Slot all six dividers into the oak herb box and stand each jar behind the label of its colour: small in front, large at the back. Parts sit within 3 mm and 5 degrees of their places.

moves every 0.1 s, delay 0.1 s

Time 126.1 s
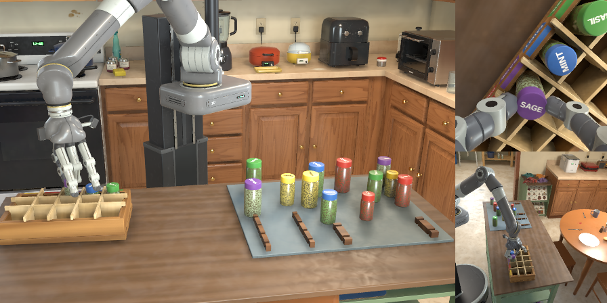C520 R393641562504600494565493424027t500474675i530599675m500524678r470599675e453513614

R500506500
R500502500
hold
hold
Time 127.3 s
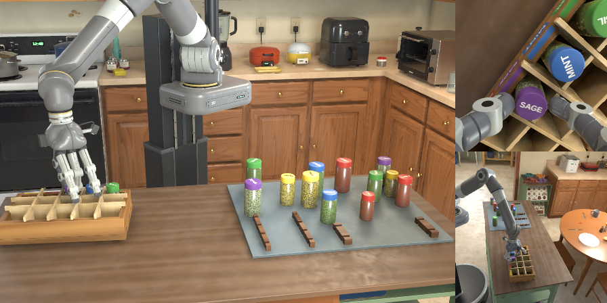C520 R393645562504600494565493424037t500469676i530602673m500530678r470602673e452514613

Rt500495500i500514490r500517487
Rt500495500i500510492r500512490
Rt500495501i500509492r500508494
Rt500495501
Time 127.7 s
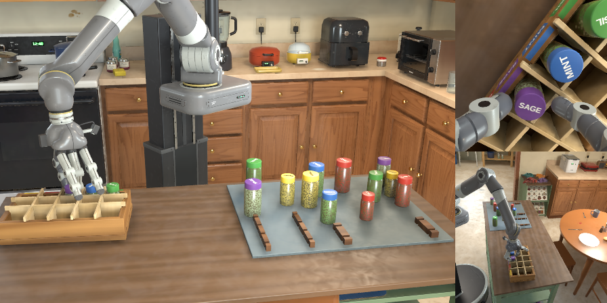C520 R393645562504600494565493424042t500467675i530619662m500533678r470621659e452514613

R499495500t500495501
R498486500t500494501i500502498
R505479500t500496501
R517478500t500501500
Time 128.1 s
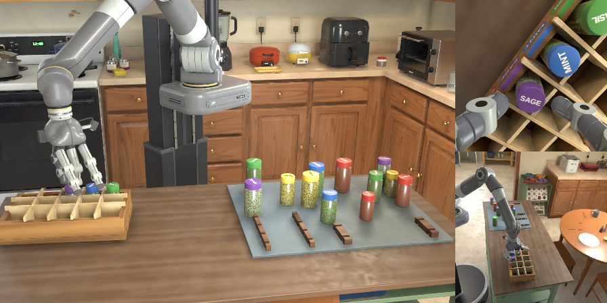C520 R393641562504600494565493424047t500463676i530624657m500533678r470624657e453513614

R532480499t500503500
R548484498501500500500
R560488498
R565492498e538484514
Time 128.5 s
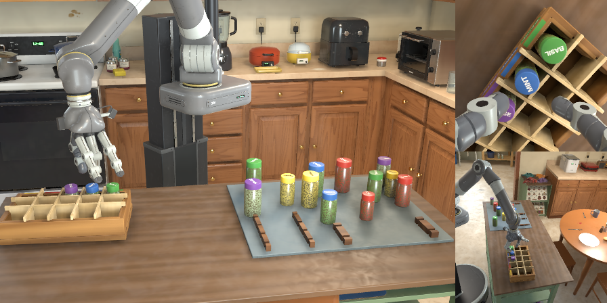C520 R410633562504600494565493424045t500464676i530624657m500533678r470624657e462505619

R566495498
R566498498
R565499498
R565499497
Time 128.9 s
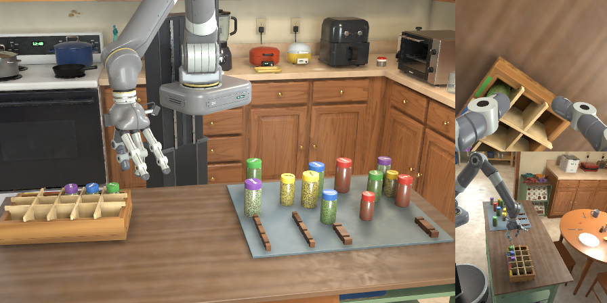C520 R439631561504600494565493424044t500465676i530624657m500533678r470624657e478498626

R566499497501500500500
R566500498
R566499498
R565499498e529500510
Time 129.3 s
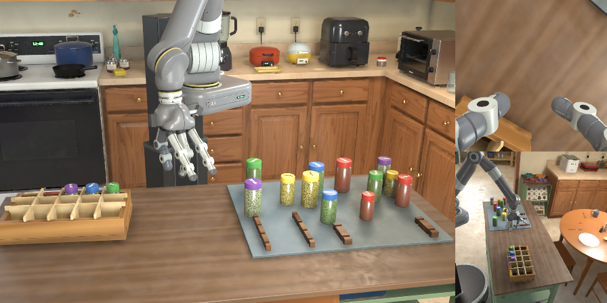C520 R469631560503600495564494424044t500465676i530624657m500533678r470624657e491496632

R565500498
R566500497
R565499497
R565499497501500500500
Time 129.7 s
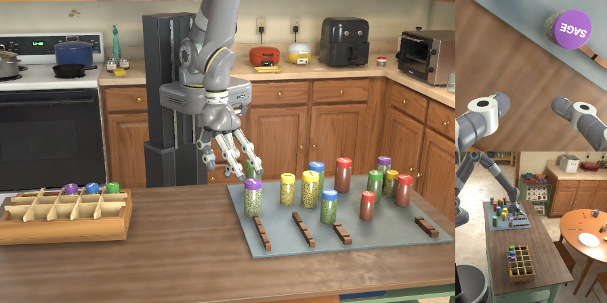C520 R498630559503600495564494424044t500465676i530624657m500533678r470624657e503496637

R566499498
R566499498
R566500498
R566500498e529515504
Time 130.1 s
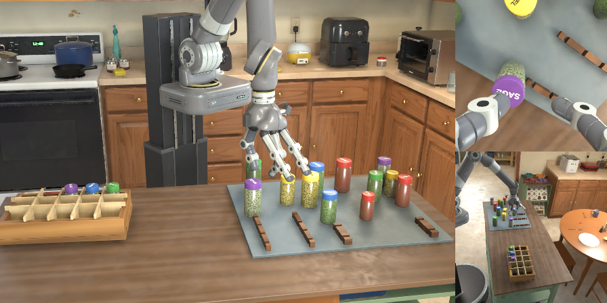C520 R527630559502600496564495424044t500465676i530624657m500533678r470624657e516500639

R565500497e530517504
R565499497
R565500498
R565501498
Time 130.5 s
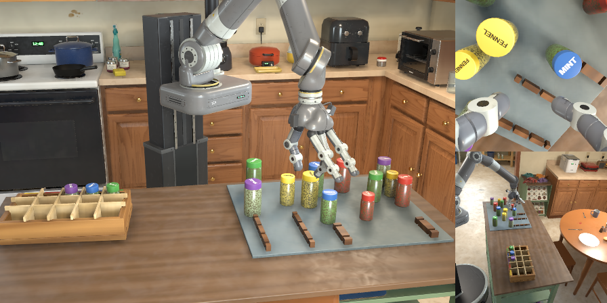C520 R557630558502600496564496424044t500465676i530624657m500533678r470624657e529508641

R564502497
R561503497
R552505498500499499500
R538506499
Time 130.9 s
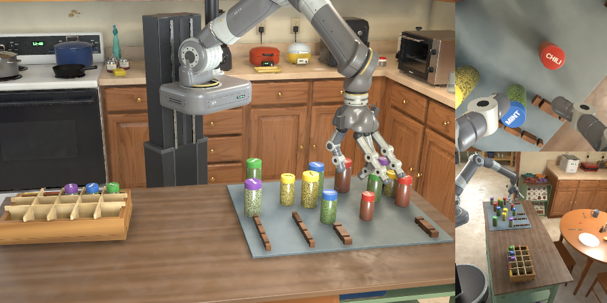C520 R585631557502600496565496424044t500465676i530624657m500533678r470624657e540519640

R524506499500500499500
R513505499
R505504499
hold
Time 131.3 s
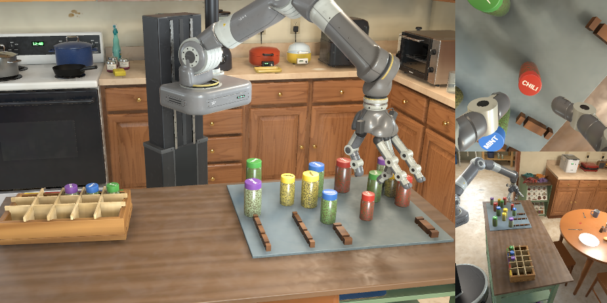C520 R595633557502600497565496424044t500465676i530624657m500533678r470624657e545527638

R500501500
hold
R500500500
R500504500
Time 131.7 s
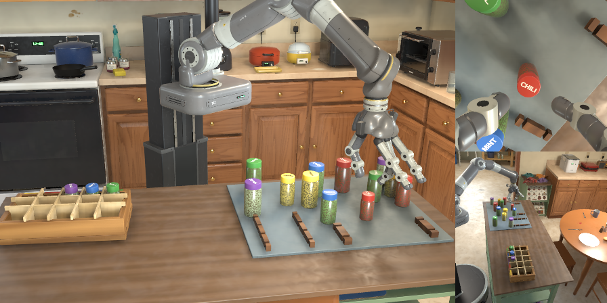C520 R595634557503600497565496424044t500465676i530624657m500533678r470624657e546528637

R500511500
R500520500
R500526500
R499525499e507513498
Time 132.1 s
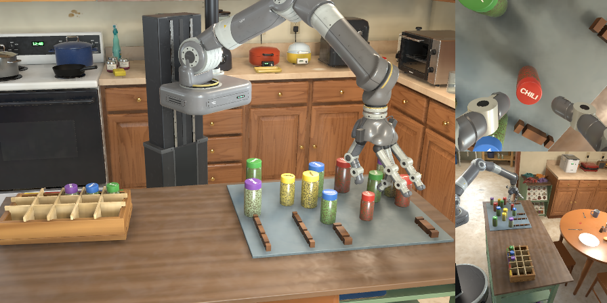C520 R595640557503600497565496424044t500465676i530624657m500533678r470624657e546530637

R499518499e506510499
R500509500
R500503501
hold
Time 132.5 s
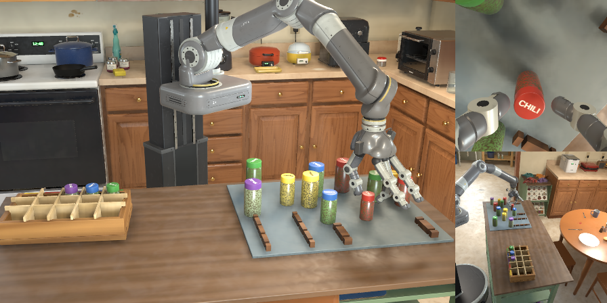C520 R595647557503600497565496424044t500465676i530624657m500533678r470624657e549534636

hold
hold
Rt500505500m500495500
hold
Rt500505500m500495500
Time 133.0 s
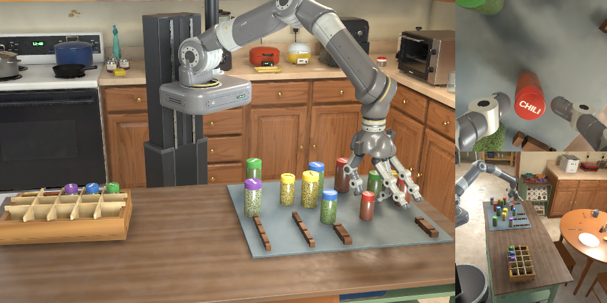C520 R595647557503600497565496424041t500467676i530624657m500531678r470624657e549534636

Rt500505500m500495500
Rt500505500m500495500
Rt500505500m500495500
Rt500501500m500499500
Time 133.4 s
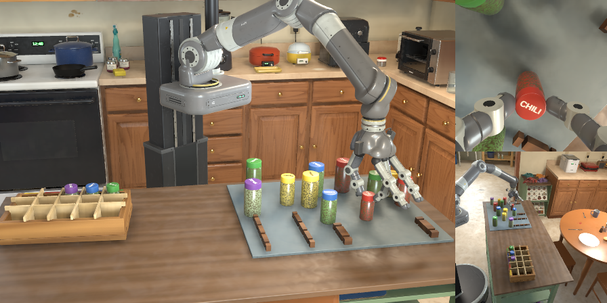C520 R595647557503600497565496424030t500472676i530624657m500525678r470624657e549534636

Rt500506498i500498502m500491497r500499501
Rt500511496i500495504m500482493r500495504
Rt500516494i500493506m500476490r500491507
R500495500i500492506m500477491r500492507
R500486500i500492506r500492506
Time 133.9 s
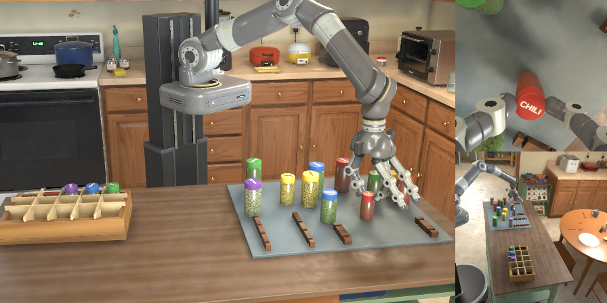C520 R595647557503600497565496424027t500473676i530619661m500524677r470618663e549534636

R499474500i500492506r500492506
R498463500i500492505r500492505
R489457500i500492505r500492505
R474459501i500492505r500493504
